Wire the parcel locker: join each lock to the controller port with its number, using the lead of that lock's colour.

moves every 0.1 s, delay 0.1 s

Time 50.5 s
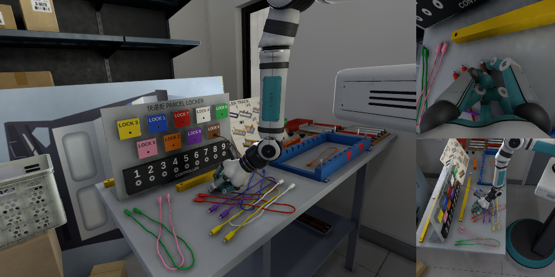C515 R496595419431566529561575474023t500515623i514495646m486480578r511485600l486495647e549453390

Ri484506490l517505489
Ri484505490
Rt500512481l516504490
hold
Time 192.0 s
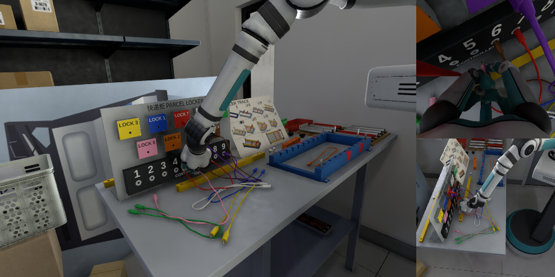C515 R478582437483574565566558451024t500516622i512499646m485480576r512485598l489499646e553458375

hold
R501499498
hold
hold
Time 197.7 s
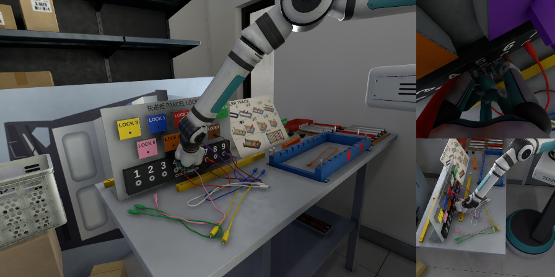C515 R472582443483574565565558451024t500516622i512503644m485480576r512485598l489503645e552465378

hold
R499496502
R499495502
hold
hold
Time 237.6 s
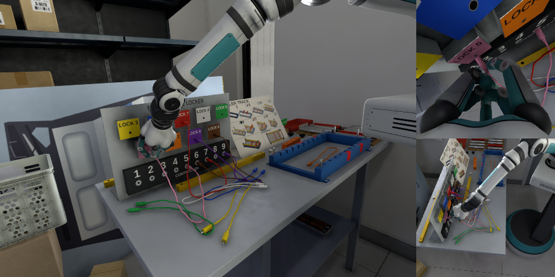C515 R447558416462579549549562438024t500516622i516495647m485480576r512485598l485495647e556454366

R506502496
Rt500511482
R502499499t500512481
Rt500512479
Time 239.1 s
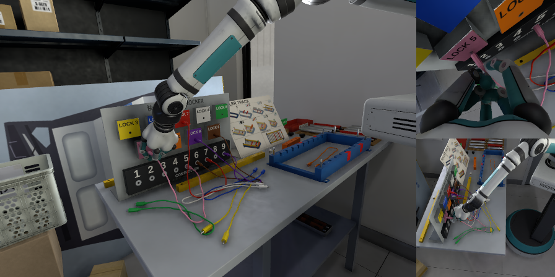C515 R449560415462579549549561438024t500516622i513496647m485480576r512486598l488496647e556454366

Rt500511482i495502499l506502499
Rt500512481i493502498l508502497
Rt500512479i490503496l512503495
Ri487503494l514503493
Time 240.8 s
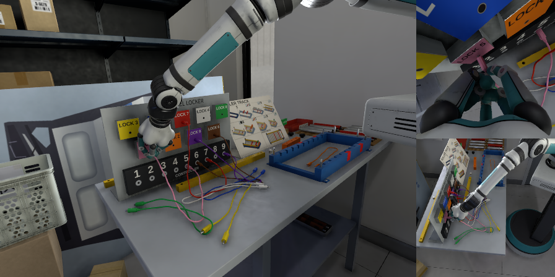C515 R446557416463579548549561438024t500516624i509506645m485480576r512485598l492506645e556456366

R493495512
R494496512t500511483l506488499
R494496512i495487500l508488498
Ri496487502l509489499
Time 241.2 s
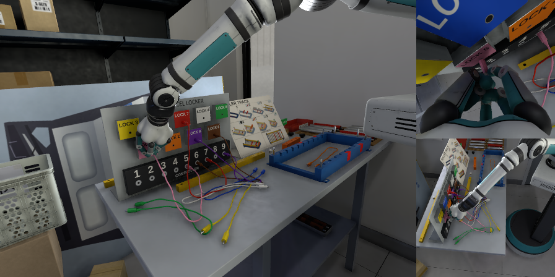C515 R445556417463580548549561438024t500516623i508508644m485480576r512486598l490506644e555457367

hold
hold
R496498513
R495499515
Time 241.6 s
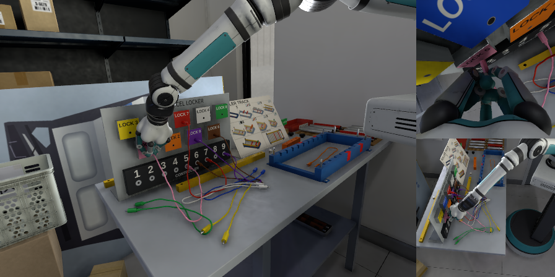C515 R445556418463580548549561438024t500516622i508510644m485480576r512486598l491509645e555458368

R495498515502500502500
R495496513502499503500
hold
R495495512502500502500
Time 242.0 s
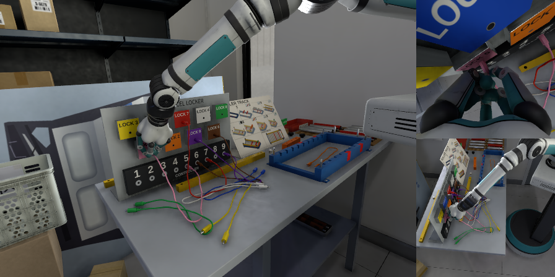C515 R444557419462579548549561438024t500516623i509511645m485480576r512486598l491511644e555458368

hold
hold
R494495513502500503500
R493495513503500504500
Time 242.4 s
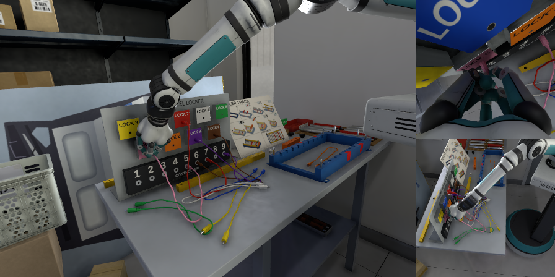C515 R444557419462578549549562439024t500516622i509512644m485480576r512486598l491512644e555458368

R497496509501500502500
R500498504498500499500
R502499501
R504499500
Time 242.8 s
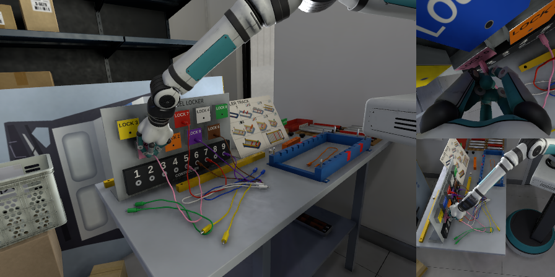C515 R445557418462579548549561438024t500516623i509509645m485480576r512486598l491508645e555458368

R505499499
R506500497t500512480i494488498l506489499
R506502496t500511483i494488497l509489496
R507504495i494488496l512490493
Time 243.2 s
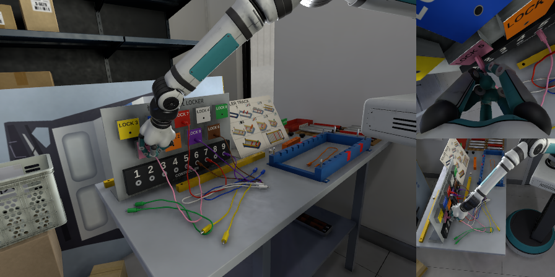C515 R447558416462579548549561438024t500516622i509497647m485480576r512486598l490497648e556455367

Ri492492495l514494492
Rt500511482i489501493l517502490
R502498500t500512481i486510491l515509491
hold
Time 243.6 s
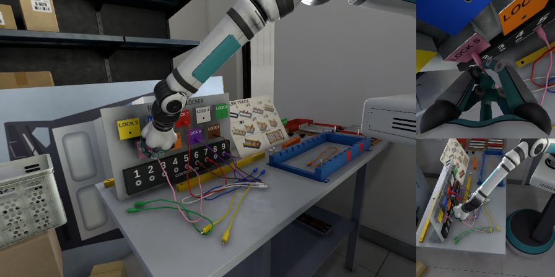C515 R448560415462579548549562438024t500516623i509490647m485480576r512485598l491490647e556454366

Rt500507490i493504496r501498497l499502500
Rt500511483i505495501r501497495l493494501
Ri507491501l494491500
Ri506490500l494489499
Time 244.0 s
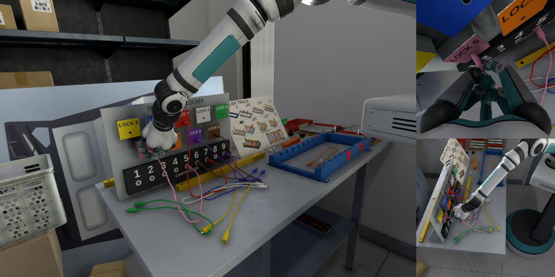C515 R448560415462579548549562438024t500516623i511489647m485480577r512485599l487489647e556454366

Ri503497501l498496500
Rt500512481i499504500l500503500
Rt500512480i500508500l501509500
Rt500512478i500507499l501509499
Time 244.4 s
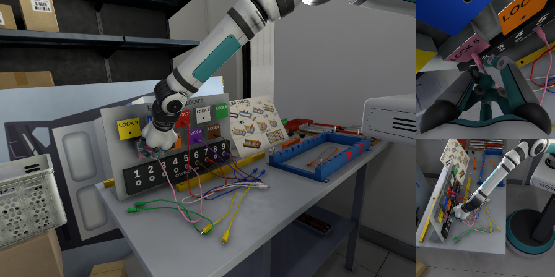C515 R448560415462579548549562438024t500516624i514488647m485480576r512485599l485486647e556454366

Rt500512479i501505500l500506500
Rt500511483i501503500l500503500
Rt500511483l500502500
hold
Rl500501500
R502498499t500512481
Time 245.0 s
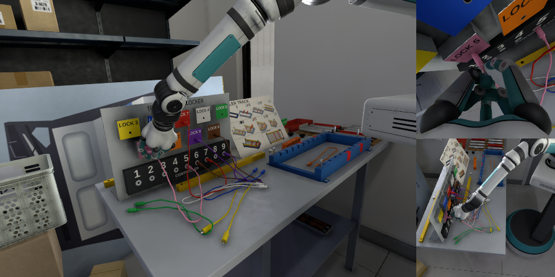C515 R448560415462579548549562438024t500516623i515494647m485480576r512485599l485495647e556454366

R507490494t500512479
R514479487500501500500
R522465486497508502500t500511483
R530456490494517504500
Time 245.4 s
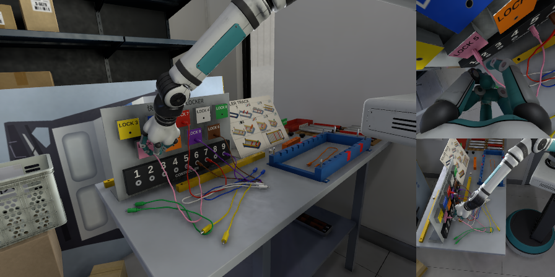C515 R452554412462579549547562437024t500516622i515494647m485480576r512485599l485495647e558449365

R537461497492525505500
R542472503491529504500t500512482
R543485506491531503500t500512481
R542495506491531502500t500512480
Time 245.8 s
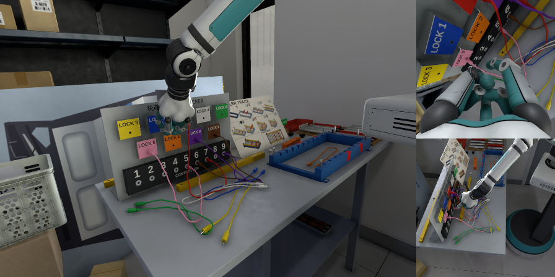C515 R471539412478583550510553416024t500516623i515494647m485480576r512485599l485495647e570432363

R540502506492532502500
R538504506493532501500t500511483
R536506507493532500500
R535508507494532500500
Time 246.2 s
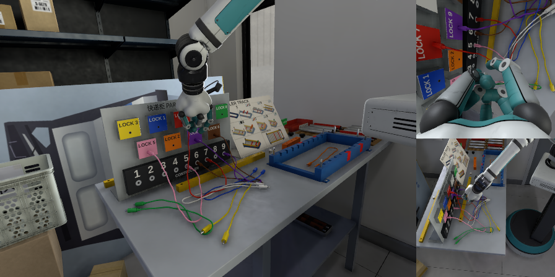C515 R486540415497588547473545415024t500516623i515494647m485480577r512485599l485495647e572430364

R534510506495532499500t500511482
R533512506495532499500t500512481
R531514506496531498500t500512479
R530517507497531497500
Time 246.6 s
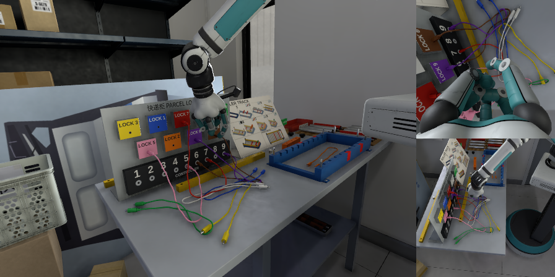C515 R501546418518592536435539434024t500516623i515494647m485480576r512485599l485495647e571432369

R529522506497531496500t500511483
R527526506497531495500
R524532506498531494500
R521538505498531493500t500511482
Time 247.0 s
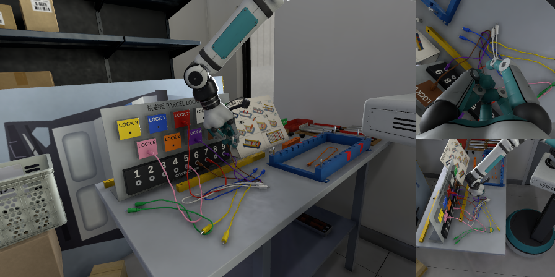C515 R513557421538591518415542469024t500516623i515494647m485480576r512485599l485495647e568440376

R519543505498529492500t500512481
R519545504498527492500t500512480
R517539502499520494500t500512480
R513530500500512496500t500511483
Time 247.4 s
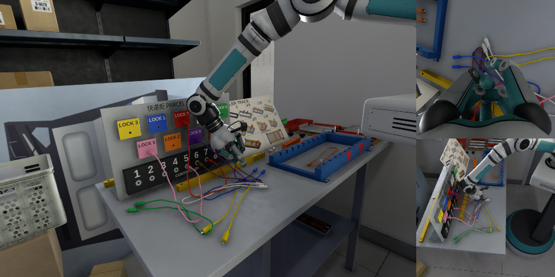C515 R521576423552585496415552506024t500516622i515494647m485480576r512485599l485495647e562458386

R508518499500506498500
hold
Rt500511482
Rt500512481
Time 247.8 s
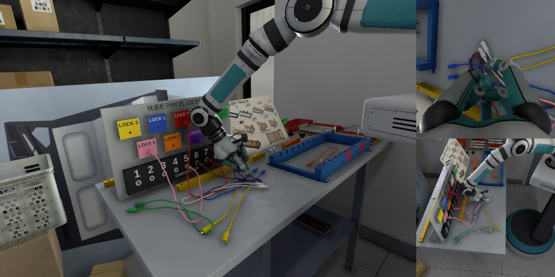C515 R524583423554584492417555513024t500516624i515494647m485480576r512485599l485495647e560466390

Rt500512480
R509503498499500498500t500512480
R520510497499500495500t500511483
R525515497499500494500
R525518497499500494500
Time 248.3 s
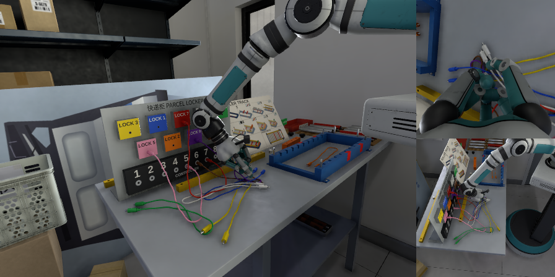C515 R528585423557581491419558512024t500516622i515494647m485480577r512485599l485495647e561467390

R519517497499500496500t500511482
R511514498t500512481
R505508503500493499500t500512480
R503503508500483500500t500512480i503503501
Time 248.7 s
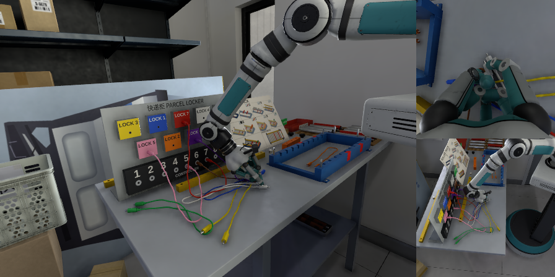C515 R536592423562578491423563510024t500516623i512493646m485480577r512485599l485495647e560472391

R502502508501477500500t500511483i506505502
R501503507501476500500i507507501
R500504507500476501500i505507500
R501503510500475501500t500511482i501508499
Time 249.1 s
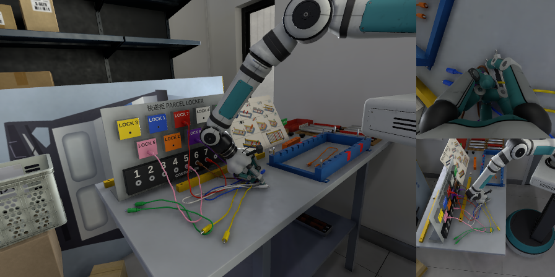C515 R536593426563577510424564488024t500516623i519494648m485480577r512485599l485495647e559470388

R500501510501476500500t500512480i494506497
R499500509501477500500t500512479i488503496
R499500509501478501500i485499496
R498500510500480501500t500511483i485496496
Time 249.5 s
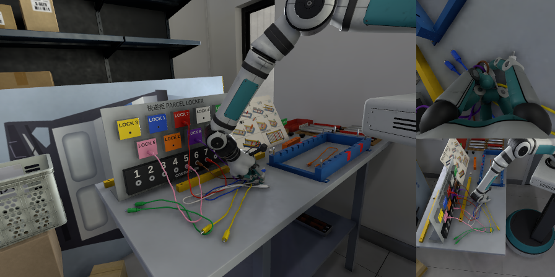C515 R535594431556577531433563462024t500516622i518498647m485480576r512485599l485495647e558466385

R497499509500480500500i487494496
R496498509501480500500i492493496
R496498508501480501500t500512482i498496498l503501498
R496499508500480501500t500512480i508500500l504501497
